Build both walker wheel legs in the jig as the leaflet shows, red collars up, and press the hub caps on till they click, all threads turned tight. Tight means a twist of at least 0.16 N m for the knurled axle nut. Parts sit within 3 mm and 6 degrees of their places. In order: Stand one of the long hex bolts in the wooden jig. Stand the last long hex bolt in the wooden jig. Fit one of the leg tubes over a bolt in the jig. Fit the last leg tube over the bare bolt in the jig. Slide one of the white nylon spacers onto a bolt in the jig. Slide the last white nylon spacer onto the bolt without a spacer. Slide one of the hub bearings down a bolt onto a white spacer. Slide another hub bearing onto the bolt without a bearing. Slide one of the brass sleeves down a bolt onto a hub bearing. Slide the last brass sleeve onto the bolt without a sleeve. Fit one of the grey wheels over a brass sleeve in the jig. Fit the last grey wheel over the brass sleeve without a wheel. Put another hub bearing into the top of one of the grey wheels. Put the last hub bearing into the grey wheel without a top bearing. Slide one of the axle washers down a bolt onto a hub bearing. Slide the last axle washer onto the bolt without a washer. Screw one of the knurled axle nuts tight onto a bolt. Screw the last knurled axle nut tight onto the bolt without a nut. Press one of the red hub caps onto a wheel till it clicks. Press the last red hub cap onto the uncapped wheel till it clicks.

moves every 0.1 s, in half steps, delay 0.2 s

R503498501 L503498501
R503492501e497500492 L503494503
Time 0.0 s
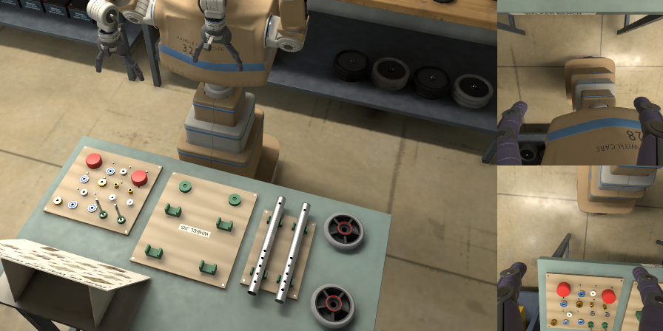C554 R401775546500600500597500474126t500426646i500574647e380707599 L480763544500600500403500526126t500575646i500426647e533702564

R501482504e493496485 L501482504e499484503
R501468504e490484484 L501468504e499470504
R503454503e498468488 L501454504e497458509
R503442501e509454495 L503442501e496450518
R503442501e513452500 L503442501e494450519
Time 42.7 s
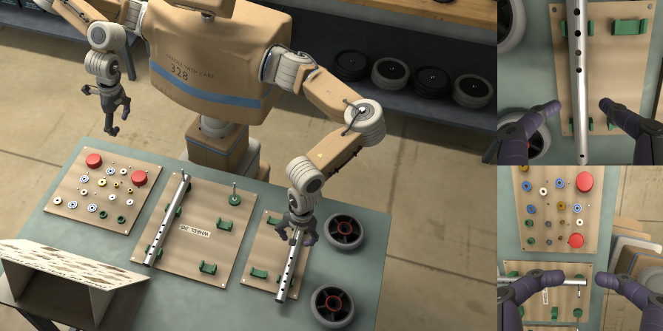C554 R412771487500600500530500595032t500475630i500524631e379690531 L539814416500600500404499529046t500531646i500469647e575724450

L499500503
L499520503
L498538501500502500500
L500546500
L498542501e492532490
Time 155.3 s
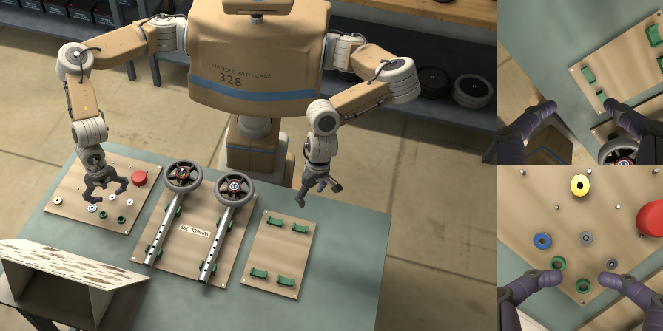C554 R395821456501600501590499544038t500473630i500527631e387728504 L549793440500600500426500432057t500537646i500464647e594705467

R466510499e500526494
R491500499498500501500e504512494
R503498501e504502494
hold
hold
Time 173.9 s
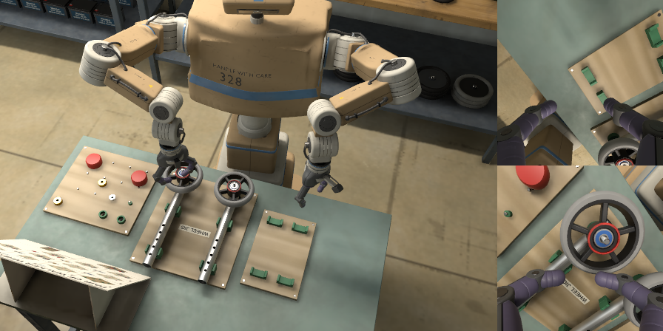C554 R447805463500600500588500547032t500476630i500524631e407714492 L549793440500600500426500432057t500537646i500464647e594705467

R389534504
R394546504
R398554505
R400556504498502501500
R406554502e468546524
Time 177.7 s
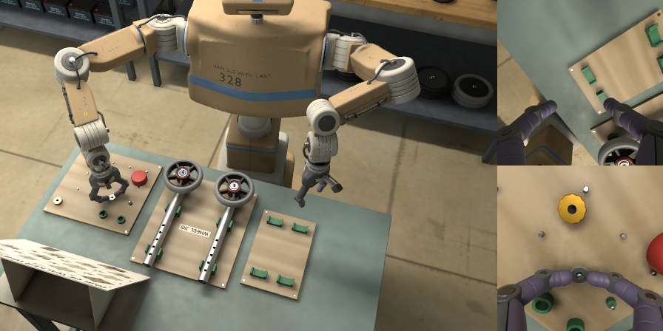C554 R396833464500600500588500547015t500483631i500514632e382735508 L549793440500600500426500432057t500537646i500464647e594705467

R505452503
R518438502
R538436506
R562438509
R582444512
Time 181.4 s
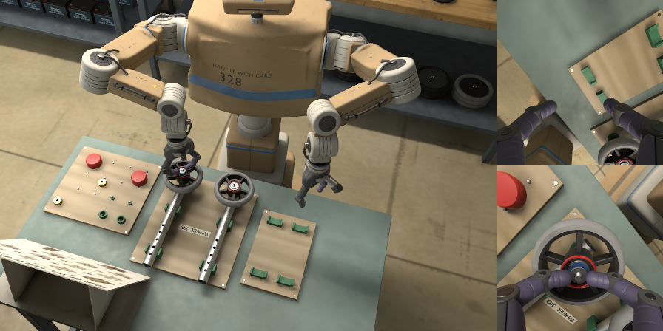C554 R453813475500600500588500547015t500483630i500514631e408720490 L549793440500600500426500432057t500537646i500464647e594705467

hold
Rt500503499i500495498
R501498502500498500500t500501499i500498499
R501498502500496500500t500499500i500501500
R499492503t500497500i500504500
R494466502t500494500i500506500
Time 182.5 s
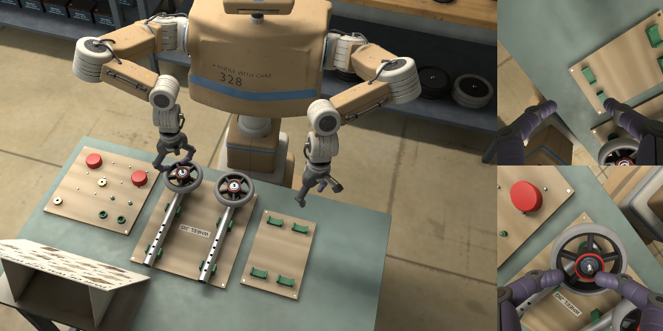C554 R447805474500600500588500548035t500474631i500525631e404714494 L549793440500600500426500432057t500537646i500464647e594705467

R383514485e442522547
R388520487499502503500e450528540
R388526487e457532536
R388528487
R387528485
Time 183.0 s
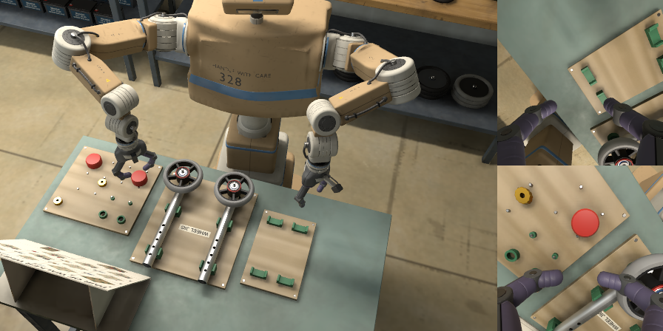C554 R417809470501600500588499548037t500473630i500527631e387717508 L549793440500600500426500432057t500537646i500464647e594705467

R389528485
R387530485
R387530485499502503500
R387528485e499536490
R391526484e509542476
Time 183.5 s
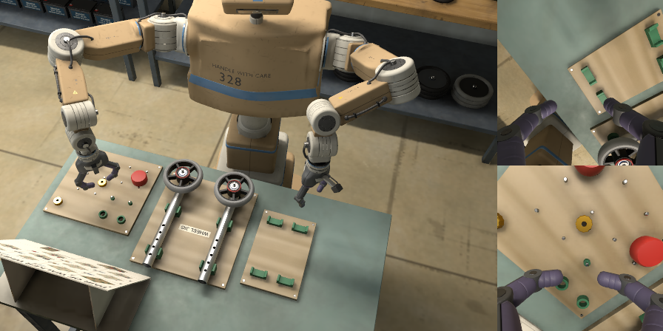C554 R387817466501600501588499547037t500473630i500527631e380724515 L549793440500600500426500432057t500537646i500464647e594705467

R392530486e519544464
R396528485499500503500e533548447
R411522488e545556438
R435516490
R468506492
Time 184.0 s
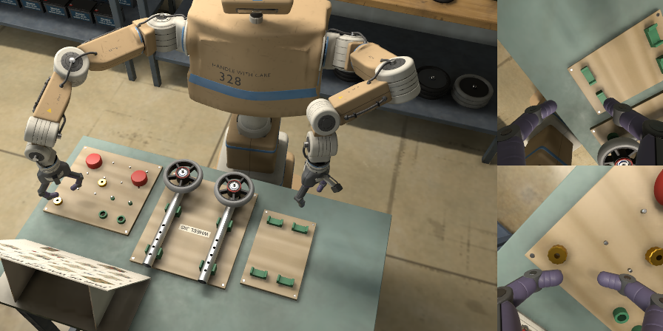C554 R359825462501600501588498547037t500473630i500527631e382734509 L549793440500600500426500432057t500537646i500464647e594705467

hold
hold
hold
hold
hold
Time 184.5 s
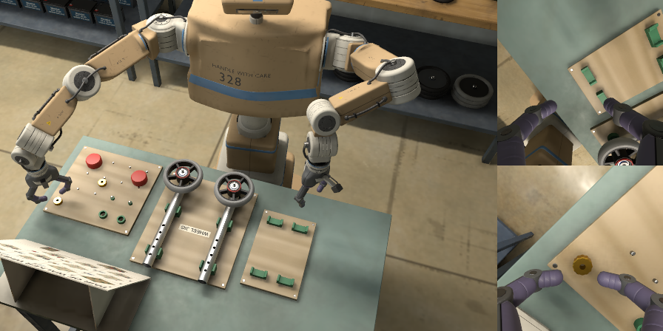C554 R352827461500600500588500547037t500473630i500527631e389741501 L549793440500600500426500432057t500537646i500464647e594705467

hold
R510494505
hold
hold
hold
R506516504
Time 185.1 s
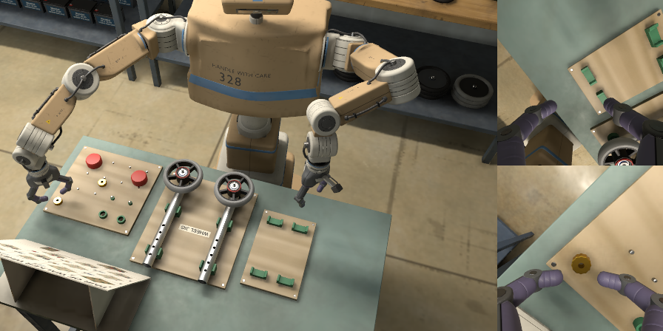C554 R353827461500600500588500547037t500473630i500527631e388741502 L549793440500600500426500432057t500537646i500464647e594705467

R508534506
R508538506
R506530504
R504516505
R504504505
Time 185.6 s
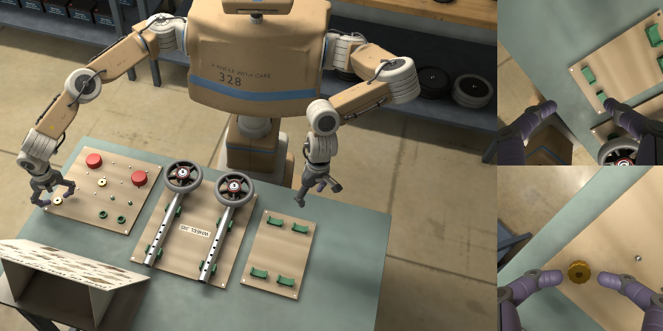C554 R353834461500600500588500547037t500473630i500527631e389744501 L549793440500600500426500432057t500537646i500464647e594705467

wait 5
R504494505
hold
R504496505
hold
hold
Rt500505500i500495500
hold
Rt500505500i500495500
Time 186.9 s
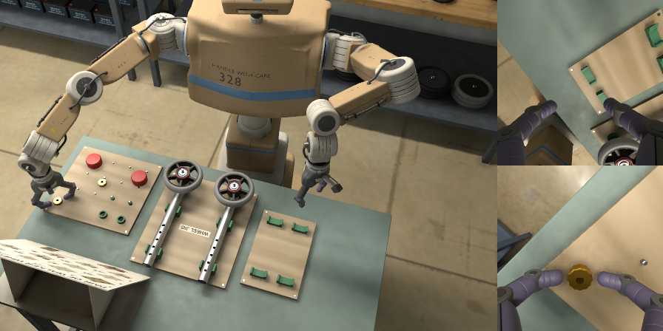C554 R353835461500600500588500547037t500473630i500527631e389746501 L549793440500600500426500432057t500537646i500464647e594705467

Ri500495500
Rt500502500i500495500
Rt500497500i500495500
Ri500498500
Rt500505497i500490495
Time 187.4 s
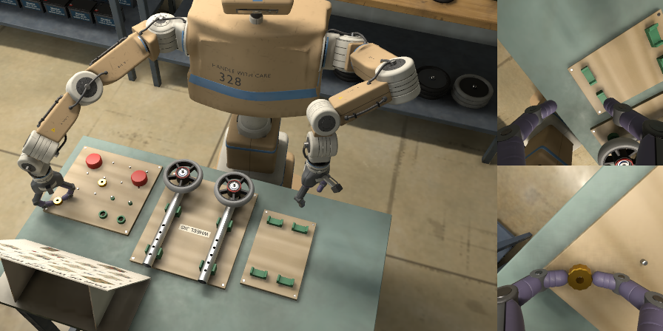C554 R353835461500600500588500547024t500479630i500519631e389746501 L549793440500600500426500432057t500537646i500464647e594705467

Rt500514493i500481488
Rt500520489i500474481
R506480504500498500500t500518490i500475483
R506454504500492500500i500474483
R523440505500484500500
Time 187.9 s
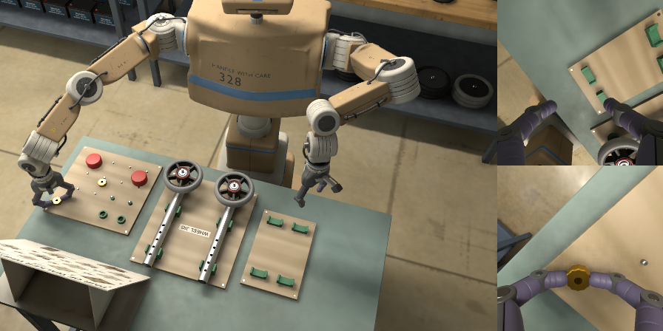C554 R353835461500600500588500547020t500480629i500516630e389747501 L549793440500600500426500432057t500537646i500464647e594705467

R551440506500478500500
R580448507500474500500
R604456507500472500500
R614464506500472500500
R620466504502472499500
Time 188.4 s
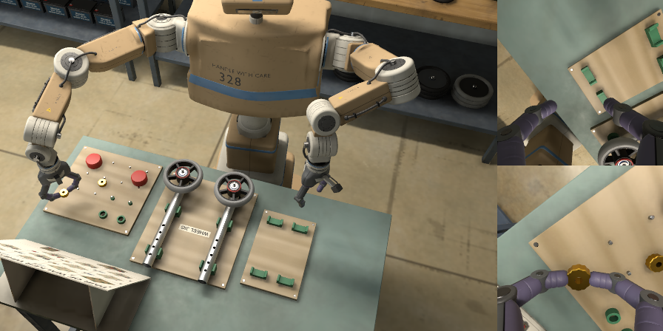C554 R364823461499600500579501561020t500480629i500516630e382734509 L549793440500600500426500432057t500537646i500464647e594705467

R618468505501472497500e511472490
R618468505501472497500e519468481
R620468506501472497500e523472475
R620468504501472497500e533470466
R618470505501472497500e540466461
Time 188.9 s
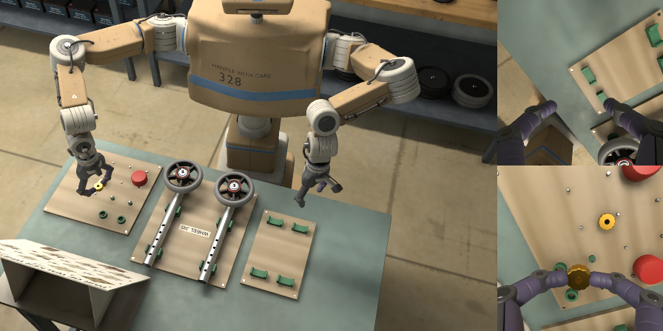C554 R393815462499600499561501579020t500480629i500516630e381727512 L549793440500600500426500432057t500537646i500464647e594705467

R618468505502472499500e547466457
R618470505502472499500e552474453
R618474505501472497500e558476453
R618480505501472497500e569468454
R618484505502472499500e576474451
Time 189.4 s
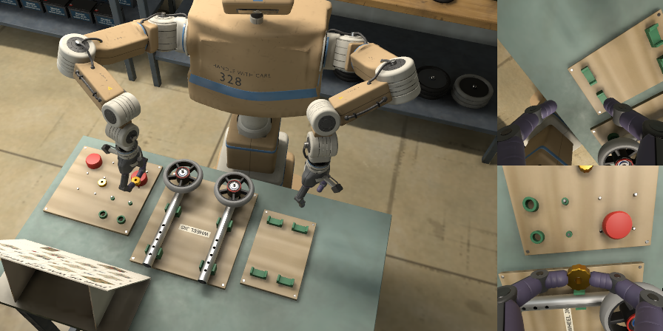C554 R423807462499600499540501592020t500480629i500516630e391719503 L549793440500600500426500432057t500537646i500464647e593705467

R618490505502472499500e579486452
R620496504501472497500e581498454
R620498504499472498500e589500457
R618498505499472498500e591500463
R620498506499472498500e599502469
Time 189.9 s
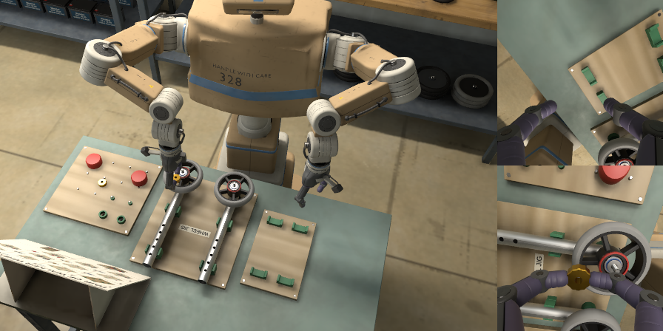C554 R453805463499600500516500599020t500480629i500516630e410714491 L549793440500600500426500432057t500537646i500464647e593705467

R615498503499472498500e597506476
R617500503500472500500e606508481
R613498504499474498500e607504491
R601498506499476498500
R582498504499480498500
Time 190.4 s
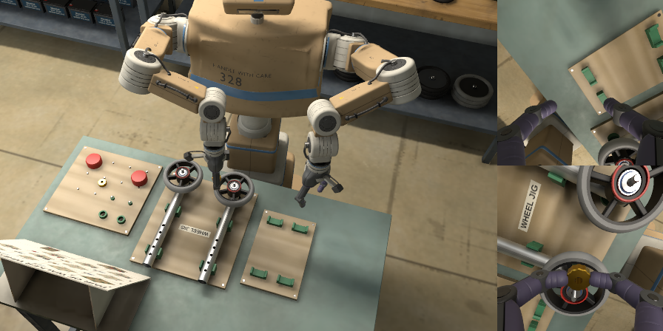C554 R483806463499600500491500600020t500480629i500516630e436714484 L549793440500600500426500432057t500537646i500464647e594705467

R552498504497486499500
R522498503
hold
hold
hold
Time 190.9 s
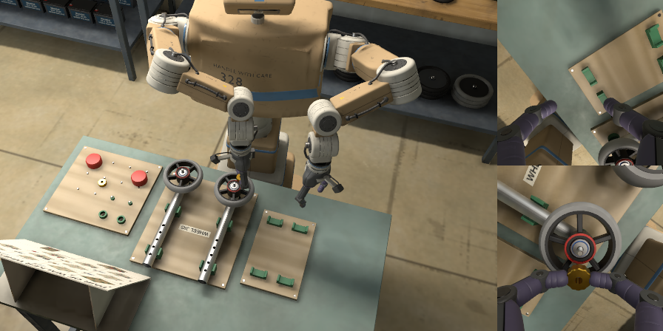C554 R499806463500600500478500598020t500480629i500516630e453714484 L549793440500600500426500432057t500537646i500464647e593705467

hold
hold
R494498502
R492498501
hold
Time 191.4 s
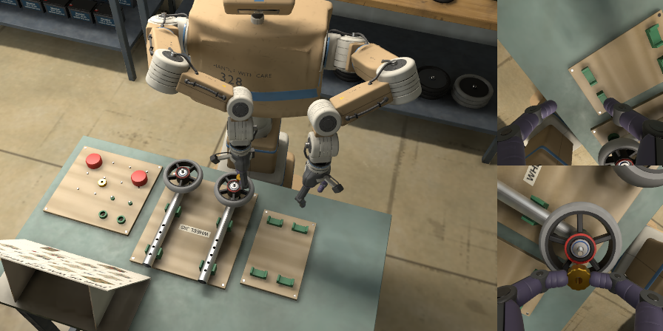C554 R499806463500600499478501598020t500480629i500516630e452714484 L549793440500600500426500432057t500537646i500464647e594705467

hold
hold
R484504501
R472510499
R474512498
R484510501
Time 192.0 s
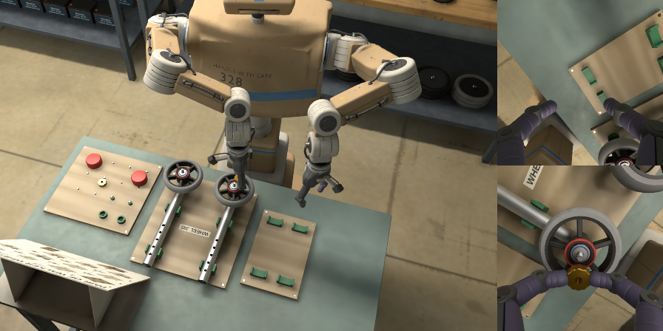C554 R496807463500600499478501598020t500480629i500516630e451715484 L549793440500600500426500432057t500537646i500464647e594705467

R492510503
R499512503
R499512503
R499512503500502500500
R499508503500508500500
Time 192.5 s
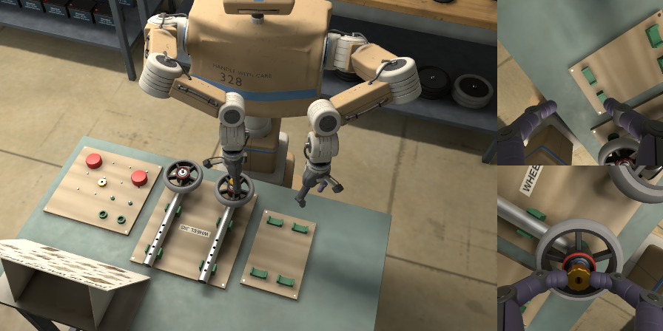C554 R494811462500600499478501598020t500480629i500516630e448717483 L549793440500600500426500432057t500537646i500464647e594705467

R499502503500520500500
R499500503500552500500
R499500503500586500500
R499500503500604500500
R499500503500610500500e501510497
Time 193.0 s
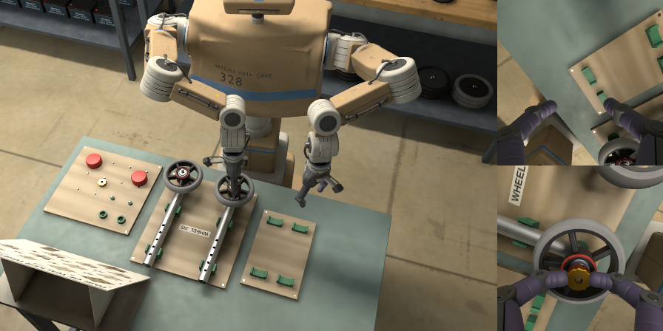C554 R494812463500600500503500600020t500480629i500516630e448719482 L549793440500600500426500432057t500537646i500464647e594705467

R499498503500610500500
R499498503500608500500e504500501
R499500503500608500500
R499498503500606500500e509498501
R498498501500606500500
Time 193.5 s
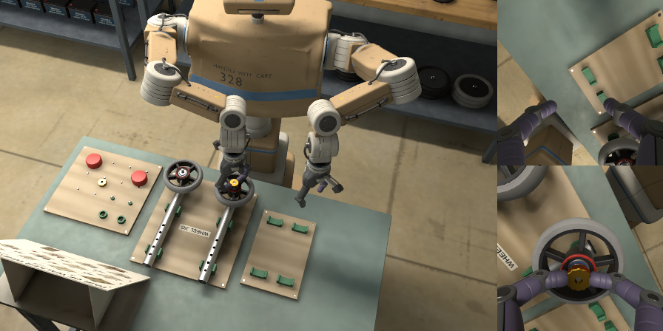C554 R494812462500600500583500555020t500480629i500516630e448722481 L549793440500600500426500432057t500537646i500464647e593705467

R498498501500608500500e504498501
R498498501500608500500e504500501
R496498501500608500500e507496502
R496498501500606500500
R496498501500608500500e502502499
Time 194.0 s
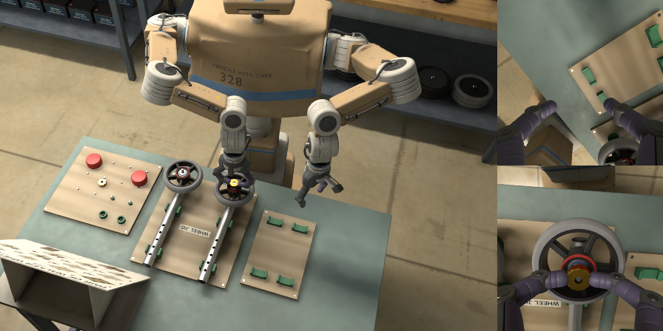C554 R494812462500600500593500464020t500480629i500516630e448722481 L549793440500600500426500432057t500537646i500464647e593705467

R496498501500608500500
R497498503500600500500
R497498503500566500500
R497498503500528500500
hold
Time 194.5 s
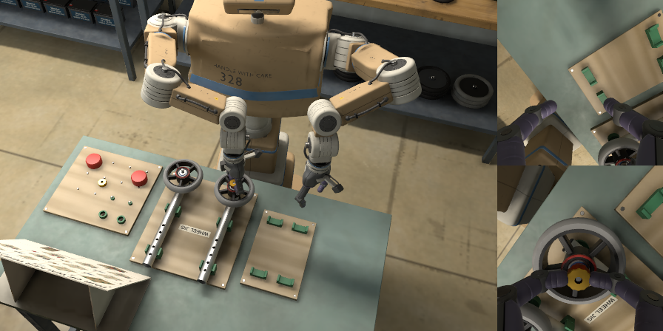C554 R494812462500600500529500404020t500480629i500516630e447724481 L549793440500600500426500432057t500537646i500464647e593705467

R499498503
hold
Rt500517490i500475483
Rt500508496i500486493
R497498505500498500500t500499500i500499500
R497498505500488500500t500497500i500502500
R497498503500474500500t500496500i500504500
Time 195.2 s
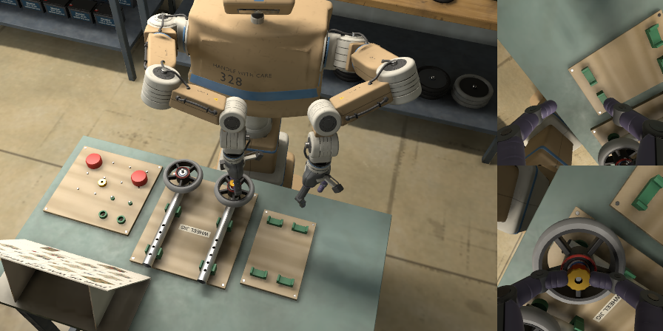C554 R494812462500600500524500403020t500480629i500516630e447725481 L549793440500600500426500432057t500537646i500464647e594705467

R497500503500446500500t500495500i500507500e506484504
R499498504500414500500i500507500
R499496504500394500500t500500501i500504500
R499496504500390500500
R499498503500388500500t500502500
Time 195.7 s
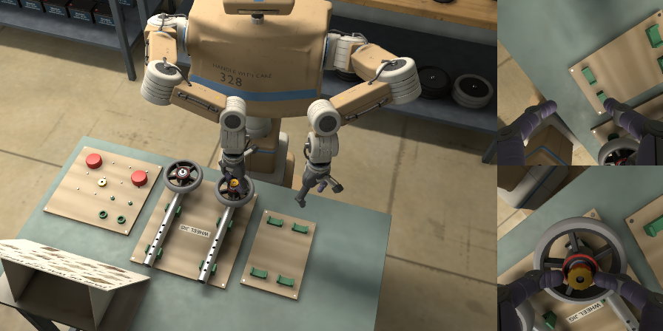C554 R494812462500600500566501425033t500474630i500523630e448722481 L549793440500600500426500432057t500537646i500464647e594705467

R499498503500386500500e511474509
R499498504500388500500
R499496504499388498500
R497498503500388500500
R497498503500388500500
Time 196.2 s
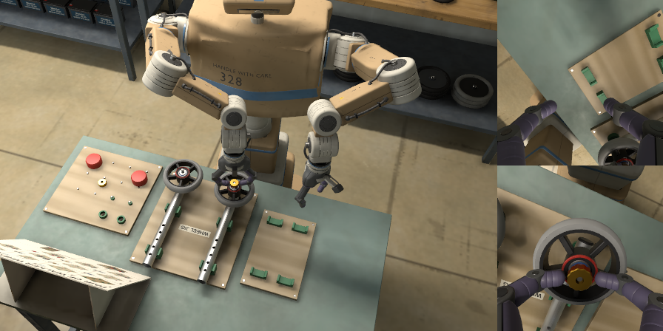C554 R494812462499600500599501515032t500476630i500524630e451716484 L549793440500600500426500432057t500537646i500464647e593705467

R497496503500386500500
R497496503500386500500e503494503
R497498503500388500500
R499498503500388500500e497504499
R499498503500388500500
